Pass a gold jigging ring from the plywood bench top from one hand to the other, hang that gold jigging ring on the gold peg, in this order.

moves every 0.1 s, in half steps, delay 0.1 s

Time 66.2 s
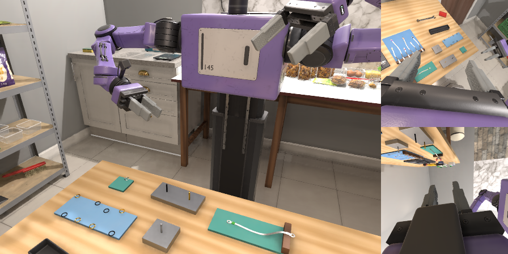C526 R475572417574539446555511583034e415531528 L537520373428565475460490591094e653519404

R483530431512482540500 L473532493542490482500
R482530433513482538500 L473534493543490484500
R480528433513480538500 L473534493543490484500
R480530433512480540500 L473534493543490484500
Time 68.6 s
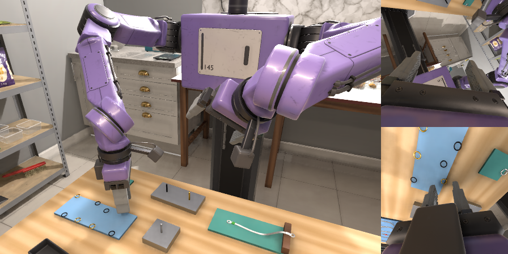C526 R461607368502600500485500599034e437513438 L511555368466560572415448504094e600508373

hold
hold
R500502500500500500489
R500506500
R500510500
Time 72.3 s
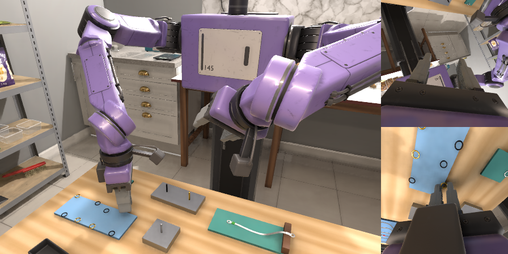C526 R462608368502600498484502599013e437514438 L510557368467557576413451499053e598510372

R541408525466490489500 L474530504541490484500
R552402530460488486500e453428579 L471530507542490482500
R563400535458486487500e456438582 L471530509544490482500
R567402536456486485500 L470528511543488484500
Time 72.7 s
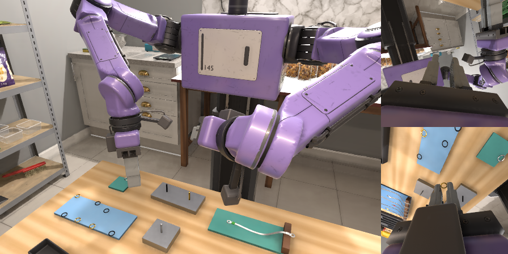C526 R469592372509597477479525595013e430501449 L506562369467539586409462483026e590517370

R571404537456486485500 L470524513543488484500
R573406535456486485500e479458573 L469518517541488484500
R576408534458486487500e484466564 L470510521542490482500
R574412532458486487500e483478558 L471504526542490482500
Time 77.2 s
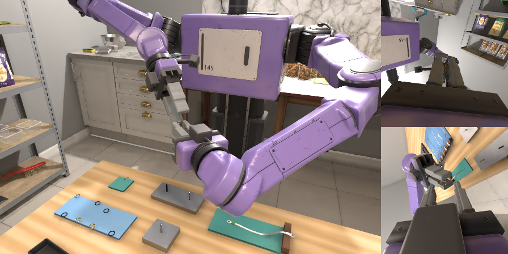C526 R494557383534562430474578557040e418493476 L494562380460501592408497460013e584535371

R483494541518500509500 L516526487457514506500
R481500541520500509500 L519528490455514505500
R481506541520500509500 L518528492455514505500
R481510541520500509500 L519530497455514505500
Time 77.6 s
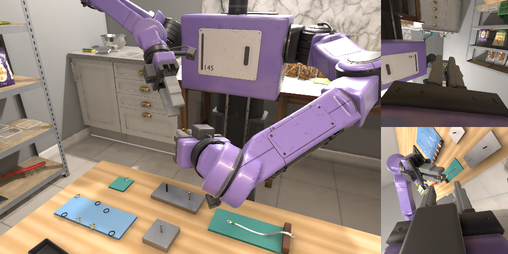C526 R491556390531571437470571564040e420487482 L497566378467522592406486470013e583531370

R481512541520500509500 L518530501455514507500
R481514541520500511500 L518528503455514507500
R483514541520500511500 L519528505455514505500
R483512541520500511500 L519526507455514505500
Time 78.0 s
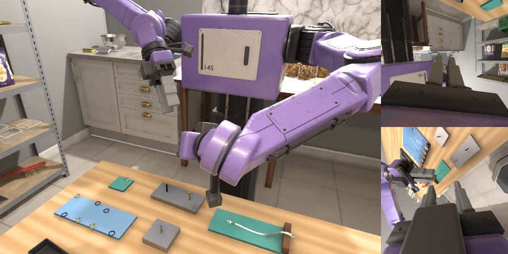C526 R488558397527579446466561572040e421485486 L500572378473545585405475483013e586525370

R484512537520500509500 L516526508453514505500
R483510533520500509500 L516526510455514507500
R487506526518500509500e502496499 L516526510455514505500
R491504518514500508500 L516526510455514505500
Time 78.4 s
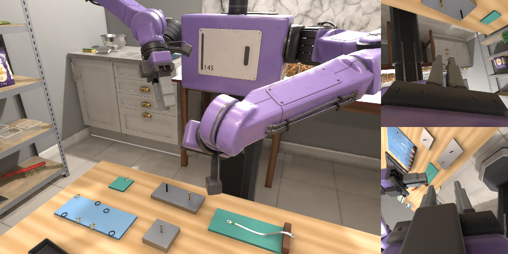C526 R485560404522587455463550579040e421484488 L503577379478567571405470499013e591519370

R495502511511500505500 L514526510455514505500
L514526512455516507500
L512526511455516507500
L511526513455514507500
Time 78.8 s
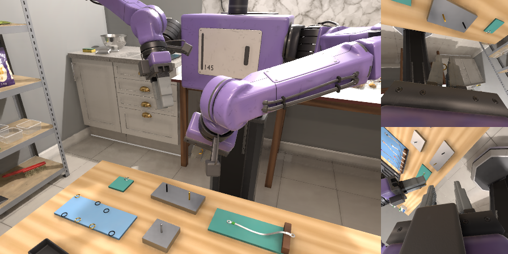C526 R484560407519591462461542582040e421483488 L506581381481583552406469516013e595514371

L509528513455514505500
L509528513455514505500
L508528510455514505500
L506528508455514505500
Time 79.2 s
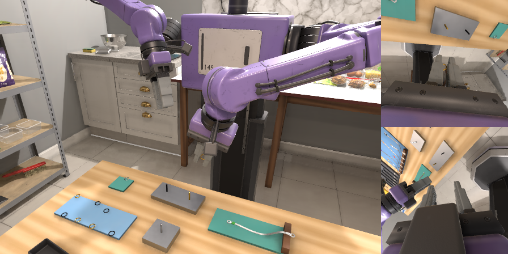C526 R484560407519591462461542582040e421483488 L507586383482594529410472533013e597509372

L506530508455514505500
L502530507455514507500
L501530504455514507500
L500530502455514507500
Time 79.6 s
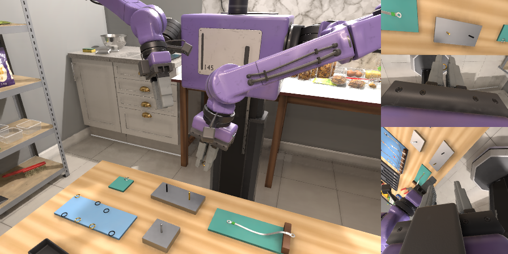C526 R484560407519591462461542582040e421483488 L508592385480598504414480547013e596504373

L498528500455514505500
L494524499455514505500
L494518499459514506500
L494512499468510504500
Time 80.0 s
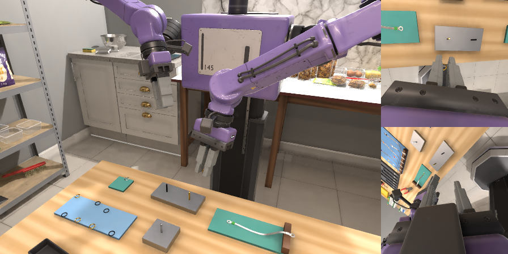C526 R484560407519591462461542582040e422483488 L508597385476595479419492558013e589500374

L497506497479506503500
hold
hold
hold
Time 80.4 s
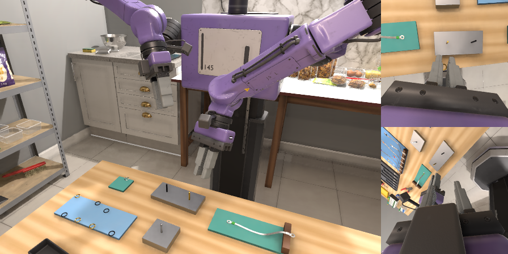C526 R484560407519591462461542582040e421483488 L507599384473590466422500563013e583499375

hold
L484504483500502500500
L468506465
L455510451
R500500500 L455512449
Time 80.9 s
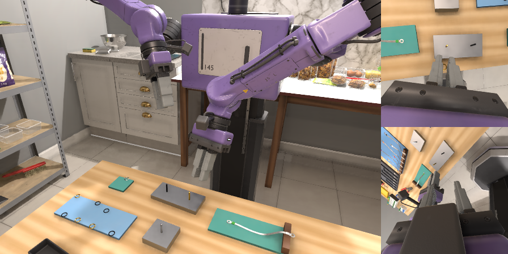C526 R484560407519591462461542582040e421483488 L505599382472590466423500563013e582499375

L464512462
L477508476500502502500
L490508489
L497510495
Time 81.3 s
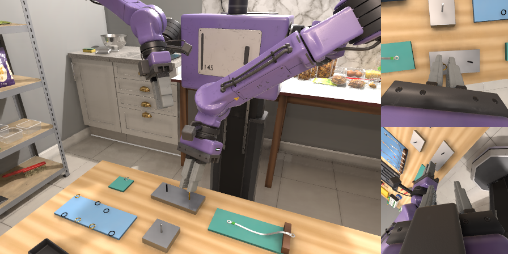C526 R484560407519591462461542582040e422483488 L498601375472590466423500564013e579503375

L500512498
L500514500
L500518500
L500520500
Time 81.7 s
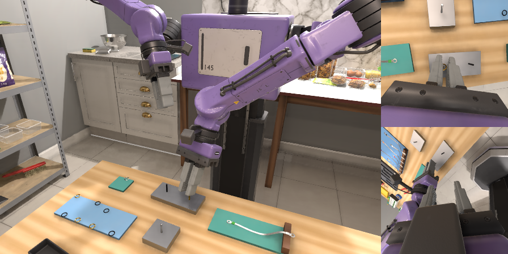C526 R484560407519591462461542582040e422483488 L498603374472590466423500564013e578504374

L500522500
L500522502
L501518502
L500512500
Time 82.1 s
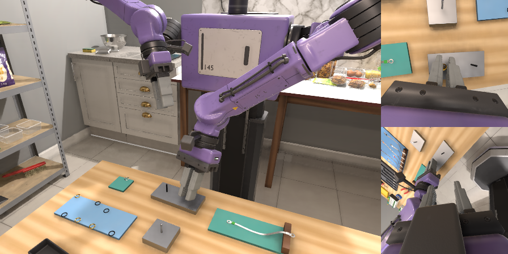C526 R484560407519591462461542582040e422483488 L498607374472590466423500564013e577507374

L500506500
hold
hold
hold
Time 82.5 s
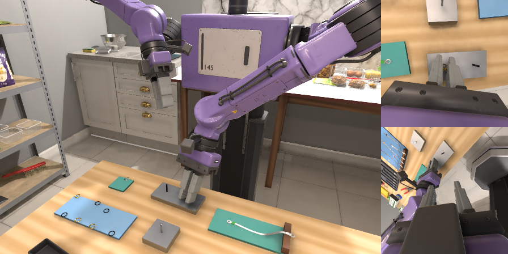C526 R484560407519591462461542582040e421483488 L498609374472590466423500564013e577508374

L500500500500500500519
hold
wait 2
L500496500
L500490500
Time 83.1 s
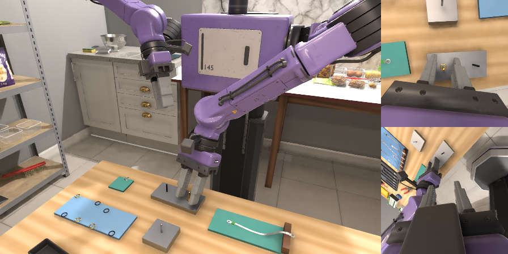C526 R484560407519591462461542582040e421483488 L498609374472590466423500564032e577508374

L502474500
L502452500
L506424508
L514400516
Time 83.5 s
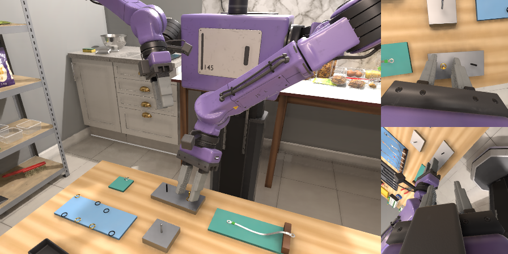C526 R484560407519591462461542582040e421483488 L498605374471590466423500564032e578505374

L524390529
L533392540e551430528
L535412542
L530440535
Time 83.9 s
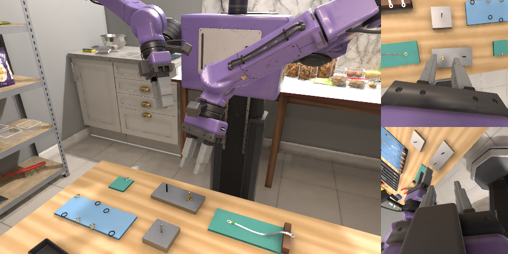C526 R484560407519591462461542582040e421483488 L501587378471590466423500564032e586494377

L519466523
hold
hold
hold
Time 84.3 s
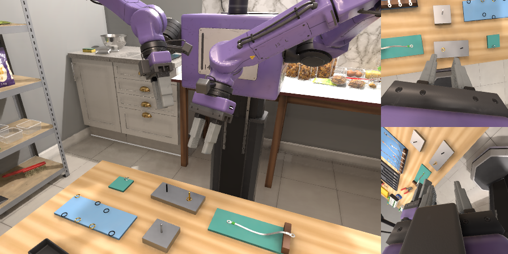C526 R484560407519591462461542582040e421483488 L505578383471590466423500564032e591488380

hold
hold
hold
hold
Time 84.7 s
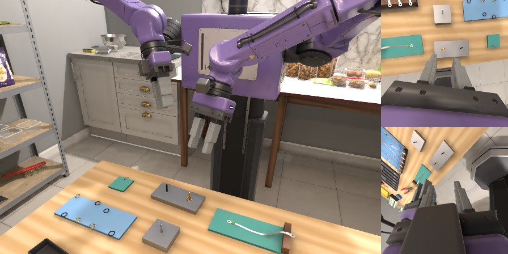C526 R484560407519591462461542582040e422483488 L505578383471590466423500564032e591488380

hold
hold
hold
hold
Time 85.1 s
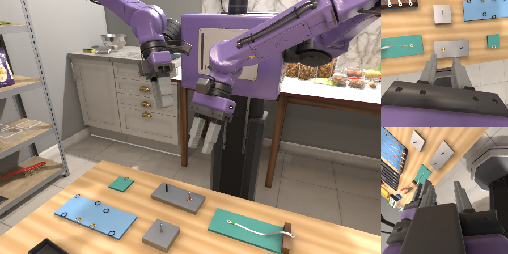C526 R484560407519591462461542582040e422483488 L505578383472590466423500564032e591488380

done
